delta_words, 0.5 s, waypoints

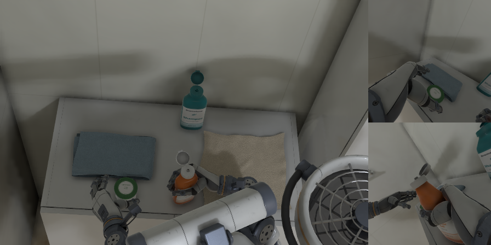R 88 1536 775, -87 19 -46, -49 -26 83, 8, tips 27 30 122, 21 55 126, 4 50 123, -12 46 120, -30 51 110. L -65 1512 751, 35 59 73, 84 15 -53, 96, tips 15 11 123, 21 -101 126, 4 -104 125, -13 -105 122, -28 -102 104. Camera 1625, 7 83 55, 100 -8 0

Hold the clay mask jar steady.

R down 2 tipaway 0 close 8t499511498i498488496m500500500r500500500l499500500 L left 15 down 49 near 13 tipnear 3 ccw 3 tipright 8 close 1t500501500i500495498m500498500r500499500l499497499
